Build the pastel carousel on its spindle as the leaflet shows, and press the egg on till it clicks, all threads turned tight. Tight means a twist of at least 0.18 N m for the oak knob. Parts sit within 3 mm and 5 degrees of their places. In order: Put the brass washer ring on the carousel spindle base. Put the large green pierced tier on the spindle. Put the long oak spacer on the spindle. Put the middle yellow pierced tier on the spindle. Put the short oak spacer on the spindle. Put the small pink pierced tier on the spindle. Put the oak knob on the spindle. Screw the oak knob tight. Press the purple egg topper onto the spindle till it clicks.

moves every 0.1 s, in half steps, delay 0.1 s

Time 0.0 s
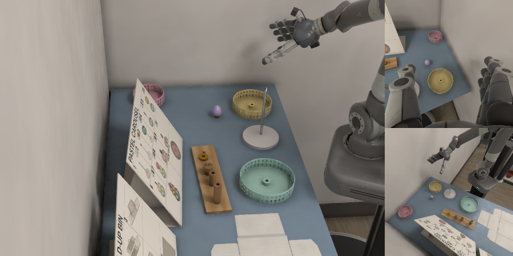C537 R575737691424557532532489594152t500408676i530590678m500590678r470590678e649652583

hold
B496500500
B485500500
B472500500
B459500501
B450500501
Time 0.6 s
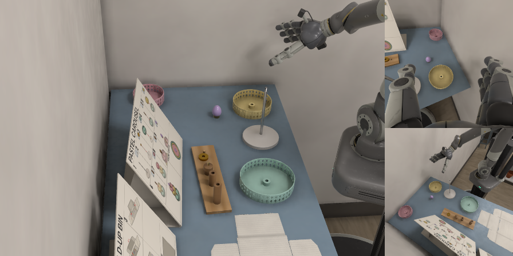C537 R585737687424557532532489594152t500408676i530590678m500590678r470590678e659652579

B444500501
B441500501
B442500500
B447500500
B455500501
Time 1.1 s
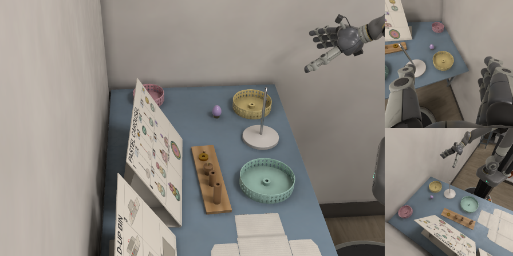C537 R615737676424557532531489594152t500408676i530590678m500590678r470590678e689652569

B466500501
B480500500
hold
hold
hold
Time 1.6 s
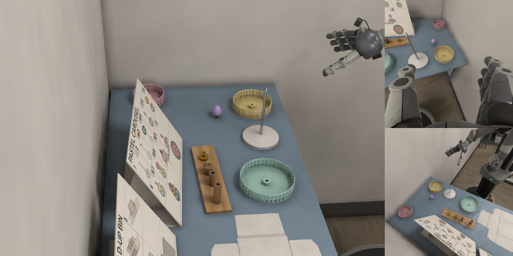C537 R623737672424557532531489594152t500408676i530590678m500590678r470590678e698652566

hold
hold
hold
Ri500501500r500501500
Ri500508497r500508497
Ri500517491r500517491
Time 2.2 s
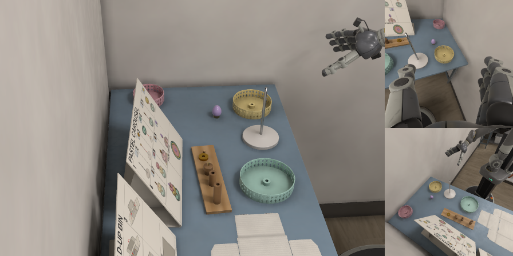C537 R624737672424557532531489594152t500408676i530591678m500590678r470591678e698652566

Ri500528483r500528483
Ri500524485r500524485
Ri500518487r500518487
Ri500509493r500509493
hold
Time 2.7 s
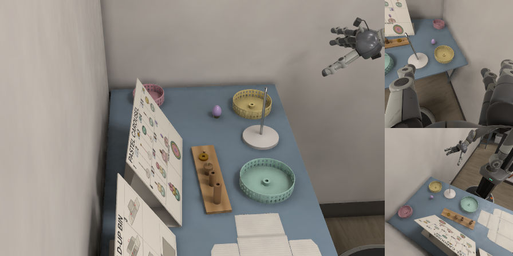C537 R623737672424557532531489594152t500407676i530621660m500590678r470621660e698652566

hold
R489492506499500498500t500506500m500494500
R476484511498502497500t500512500m500488500
R449484518498504494500t500511500m500489500
R425486524497506492500t500510499m500490499
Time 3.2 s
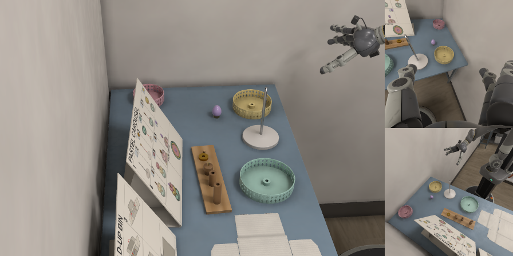C537 R620735674426559532532490594142t500415677i530623658m500581679r470623658e696651568

R406490525497506490500t500508499m500490499
R397494522497506490500t500507500m500489500
R395496516494508489500t500506500m500488500
R397498510493510488500t500507500m500487500
R403502500496510488500t500507500m500488500
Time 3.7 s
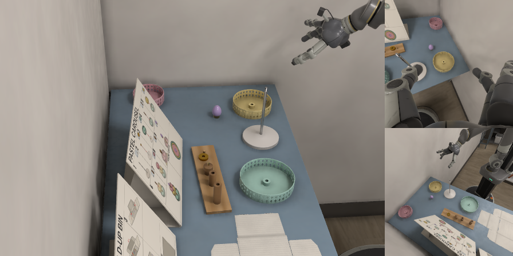C537 R593733680434568533537491593115t500426676i530623658m500565678r470623658e688651581

R409502496496508488500t500508500m500488500
R414504492494508489500t500508499m500488500
R415508486493510488500t500509500m500488496
R414510482492510486500t500509500m500488491
R410512473491512484500t500510500m500487484
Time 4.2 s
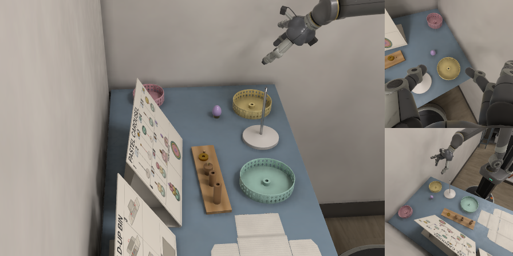C537 R568735678446578533543492590085t500437676i530623658m500546676r470623658e676653594

R405516464490514483500t500510500m500488486
R404520455488514481500t500510500m500491491
R406524448486514481500t500511495m500497496
R414528442486514481500t500512490m500498499
R419532436486514481500t500512486
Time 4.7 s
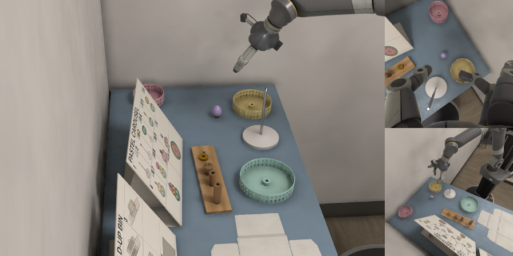C537 R543741666465589528554494584056t500452674i530623658m500531660r470623658e651663603

R424534429485514484500t500513485m500499500
R432538426485512484500t500509495i500501499m500495499r500501499
R440542423484512485500t500496503m500499500
R443546420485512486500t500497501
R450550420486510488500t500500497i500502498r500502498
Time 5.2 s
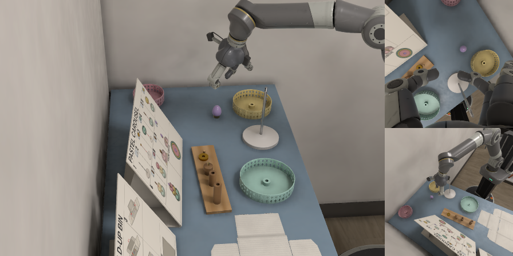C537 R524751645484597517564497577041t500464663i530623659m500528660r470623659e627679602

R458554417487508490500t500504495
R466560421487508490500t500504497
R471566424488508491500
R476576431490508493500t500502499i500503497r500503497
R480582437490506493500m500501500
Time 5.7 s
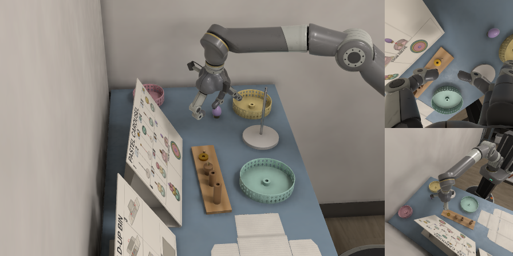C537 R514768622495600507570498571040t500466658i530622659m500529660r470622659e613693597

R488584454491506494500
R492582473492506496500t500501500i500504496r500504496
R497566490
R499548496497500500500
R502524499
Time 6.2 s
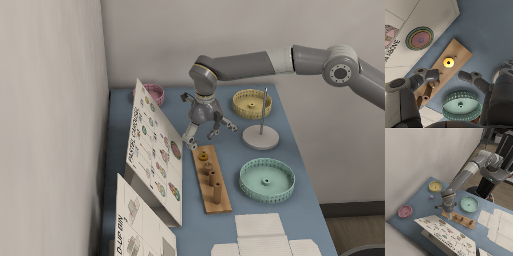C537 R512789613500600501573499568039t500468658i530622659m500530660r470622659e607702597

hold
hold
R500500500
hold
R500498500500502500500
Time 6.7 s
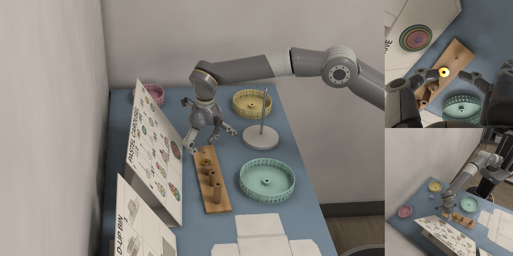C537 R512791613500600500573500568039t500468658i530622659m500530660r470622659e607702597

R503492490500506500500
R506488481500512500500
R509484476500518500500
R509484476500520500500
R507492480500516500500
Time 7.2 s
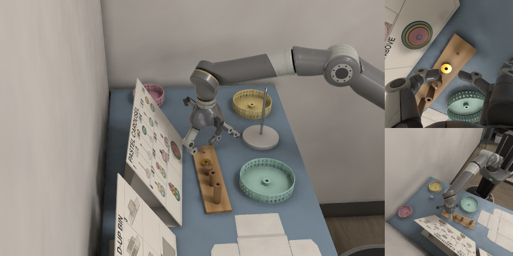C537 R513789609500600500580500560039t500468658i530622659m500530660r470622659e609698594

R505500484500510500500
R504514492
R500522497
R500518500
hold
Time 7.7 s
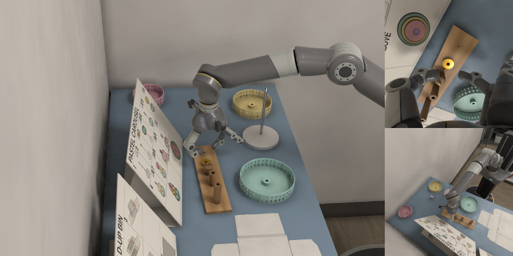C537 R514791606500600500584500554039t500468658i530622659m500530660r470622659e609698593

hold
R500498500
R500502500
R500514500
R500528500
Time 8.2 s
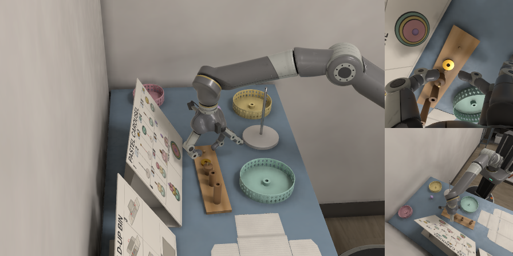C537 R514793606500600500584500555039t500468658i530622659m500530660r470622659e609698593

R500536500
R501536502
R503532500
R500526500
R500514500
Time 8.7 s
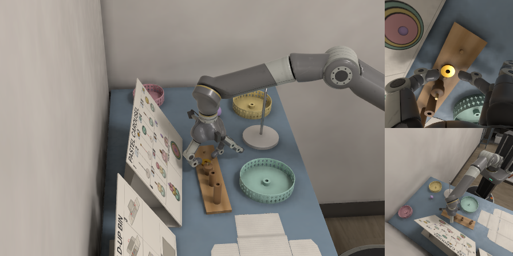C537 R514802606500600500584500555039t500468658i530622659m500530660r470622659e607701593

R500504500
hold
Rt500504500i500503497m500496500r500503497
Rt500505500m500495500
Rt500505500
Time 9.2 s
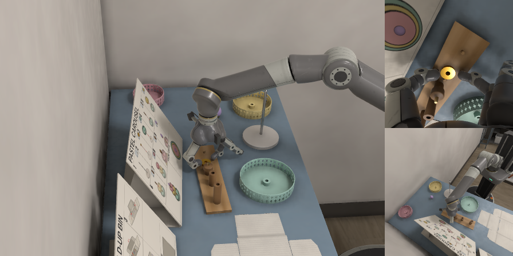C537 R514803606500600500584500555034t500470658i530622660m500528660r470622660e607701593

Rt500504500i500503497m500495500r500503497
Rm500495500
Rt500503500m500495500
Rt500503500m500495500
Rt500500499i500503497m500498499
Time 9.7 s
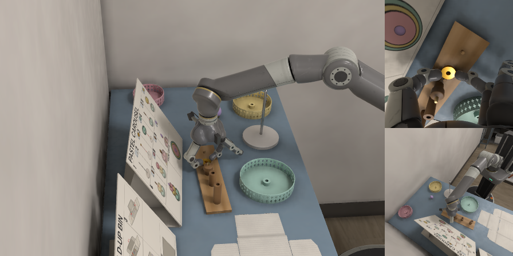C537 R514802606500600500584500555026t500473659i530621661m500522660r470621661e607701593

Rt500502497i500501499m500495497r500501499
Rt500505496i500496503m500491495r500496503
R500498500i500494505r500493506
R500490500t500507497i500493505m500490496r500493506
R500482500i500495503r500495504
R500478500i500496503r500496503
